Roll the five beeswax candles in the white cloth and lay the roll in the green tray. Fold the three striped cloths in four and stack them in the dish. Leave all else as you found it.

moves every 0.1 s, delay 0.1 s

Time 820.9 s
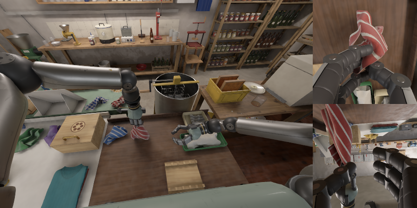C547 R528642323406533488512500401026t500477644i523521646m500521646r477521646e635568281 L473630338504600500505499600000t500505645i523503644m500490649r477506644e408532305

L491483483500495496500
L491483484500496495500
L491483484500496495500
L491483483499496496500
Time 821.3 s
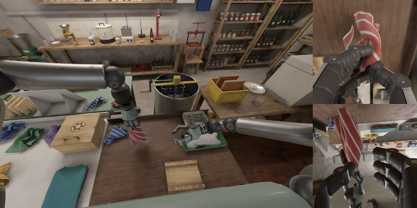C547 R528642323406533488512500401026t500477644i523521646m500521646r477521646e635568281 L470623331511599501499499600000t500505645i523503644m500490649r477506644e397530299

L491482483499495496500
L491483483500495495500
L492485484500496496500
L492487487500497497500
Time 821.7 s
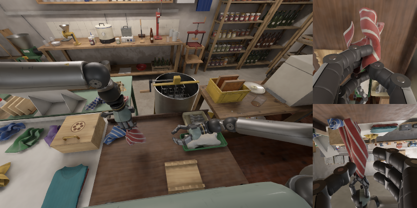C547 R528642323406533488512500401026t500477644i523521646m500521646r477521646e635568281 L466616324517598502491499600000t500505645i523503644m500490649r477506644e388529292

L494490490500498497500
L497493493500498498500
L498496496499499499500
hold
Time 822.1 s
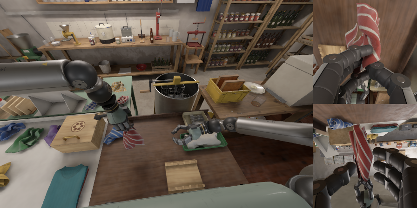C547 R528642323406533488512500401026t500477644i523521646m500521646r477521646e636568282 L465612321520598503488500599000t500505645i523503644m500490649r477506644e384529288

hold
hold
hold
hold
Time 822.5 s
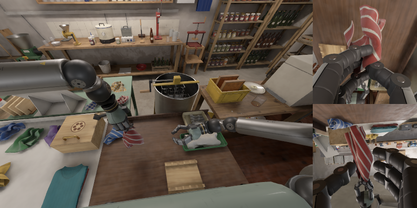C547 R528642323406533488512500401026t500477644i523521646m500521646r477521646e635568281 L465612321521598502488500599000t500505645i523503644m500490649r477506644e384529288

hold
hold
hold
hold
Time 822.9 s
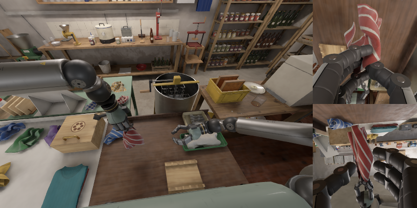C547 R528642323406533488512500401026t500477644i523521646m500521646r477521646e636568281 L465612321521598502488500599000t500505645i523503644m500490649r477506644e384529288

hold
hold
hold
hold
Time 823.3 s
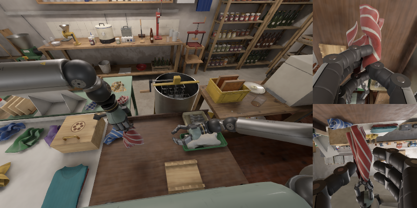C547 R528642323406533488512500401026t500477644i523521646m500521646r477521646e636568281 L465612321521598502488500599000t500505645i523503644m500490649r477506644e384529288

hold
hold
hold
hold
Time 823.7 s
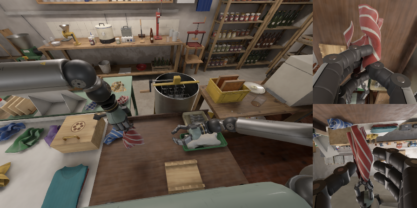C547 R528642323406533488512500401026t500477644i523521646m500521646r477521646e636568281 L465612321521598502488500599000t500505645i523503644m500490649r477506644e384529288

hold
hold
hold
hold
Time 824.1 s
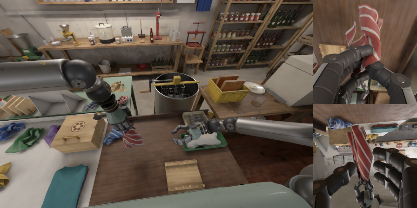C547 R528642323406533488512500401026t500477644i523521646m500521646r477521646e636568281 L465612321521598502488500599000t500505645i523503644m500490649r477506644e384529288

hold
hold
hold
hold
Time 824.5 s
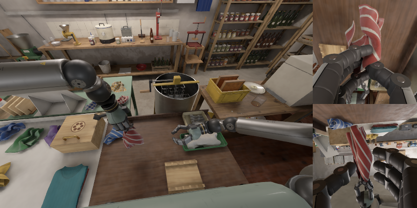C547 R528642323406533488512500401026t500477644i523521646m500521646r477521646e636568281 L465612321521598502488500599000t500505645i523503644m500490649r477506644e384529288

hold
hold
hold
hold
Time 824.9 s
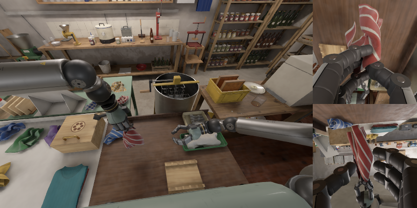C547 R528642323406533488512500401026t500477644i523521646m500521646r477521646e636568281 L465612321521598502488500599000t500505645i523503644m500490649r477506644e384529288

hold
hold
hold
hold
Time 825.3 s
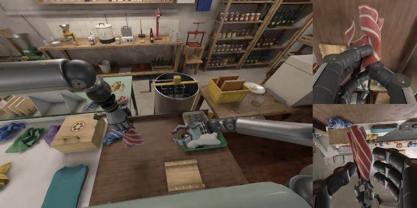C547 R528642323406533488512500401026t500477644i523521646m500521646r477521646e636568281 L465612321521598502488500599000t500505645i523503644m500490649r477506644e384529288

hold
hold
hold
hold
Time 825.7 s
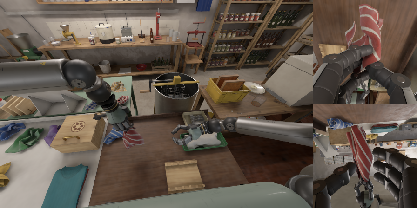C547 R528642323406533488512500401026t500477644i523521646m500521646r477521646e636568281 L465612321521598502488500599000t500505645i523503644m500490649r477506644e384529288

hold
hold
hold
R497499499500502501500t500498500i500502500m500502500r500502500 L500497499501498500500
R495499498500504503500 L500495499501496500500
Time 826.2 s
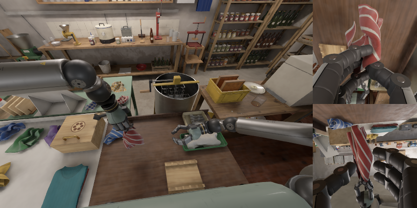C547 R528642323406533489512500401026t500477644i523521646m500521646r477521646e636568281 L465612321521598502488500599000t500505645i523503644m500490649r477506644e384529288

R492499497500506504500 L500492500500495500500
R490499497501507505500 L501490500500493500500
R487499497501509506500 L501488501500491500500e502491499
R486499497501510507500 L501487501500490500500
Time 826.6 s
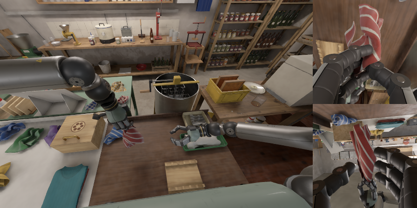C547 R524642323404526498503501400030t500476644i523523646m500523646r477523646e636571279 L465608322520598505478500598000t500505645i523503644m500490649r477506644e385526287

R486499496501511507500 L501487501500489500500
R486499496501511507500 L501487501500489500500
R485499497501511507500 L501486501501489500500e504487497
R484499497501511507500 L502485501501489500500e505481495
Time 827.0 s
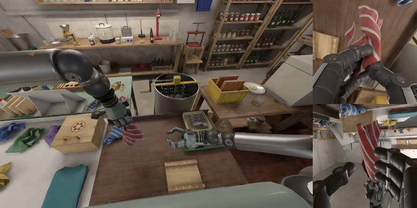C547 R518642322402516514486502401030t500475644i523523646m500523646r477523646e635577278 L466603323519598508462500593000t500505645i523503644m500490649r477506644e386522286

R485498497501511507500 L502486501500489500500e505485497
R485498497502512507500 L502487501500489500500
R484499498502512506500 L501488501500489500500
R483499498502511506500 L500488501500489500500
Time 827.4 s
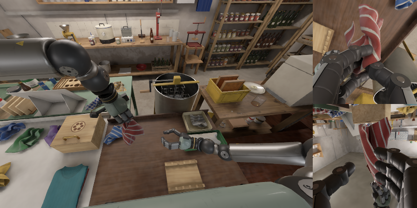C547 R512641322405505531469501405030t500475644i523523646m500523646r477523646e632586277 L467597324517598512447499585000t500505645i523503644m500490649r477506644e388517286

R482498498503511506500 L500488501500489500500e505488497
R482498499503512505500 L501488501500489500500e507483495
R482498498503512505500 L502488501500489500500e507486497
R483498498503511505500 L502488501500489500500e505491499
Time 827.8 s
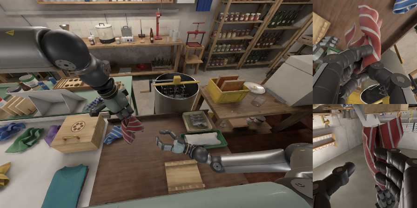C547 R504640322412496547453501412030t500475644i523523646m500523646r477523646e625598277 L468592325515598514433500575000t500505645i523503644m500490649r477506644e390511284

R484499499503510505500 L501489501500490500500e504494500
R486499499502509504500 L500490501500491500500e504494499
R489499499501507503500 L500493501500493500500e504493498
R493499499501505502500 L501495500500496500500e503493498
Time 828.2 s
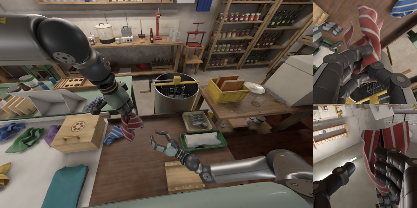C547 R498640322420488559441500420030t500475644i523523646m500523646r477523646e617608276 L468587326513598516423500564000t500505645i523503644m500490649r477506644e392508283

R497499499 L501497499500498500500e502496499
hold
R500499499
hold
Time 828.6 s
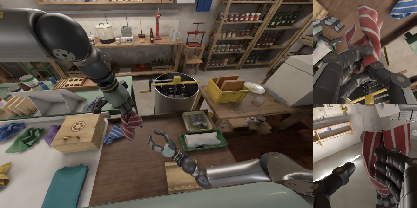C547 R497640323422486561438500421030t500475644i523523646m500523646r477523646e616609275 L468586326513598516421500562000t500505645i523503644m500490649r477506644e393506283

hold
hold
hold
hold
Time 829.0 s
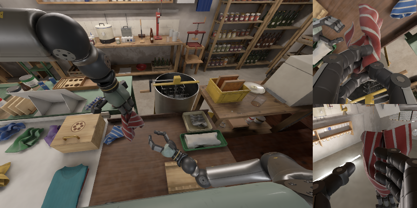C547 R497640322422486561438500421030t500475644i523523646m500523646r477523646e616609275 L468586326513598516421500562000t500505645i523503644m500490649r477506644e393506283

hold
hold
hold
hold
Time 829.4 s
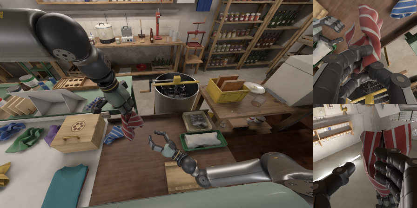C547 R497640322422486561438500421030t500475644i523523646m500523646r477523646e616609275 L468586326513598516421500562000t500505645i523503644m500490649r477506644e393506283

hold
hold
R498499500501501501500t500502500i500498500m500498500r500498500
R496499502i500499500m500499500r500499500
R495499503501500501500t500500501
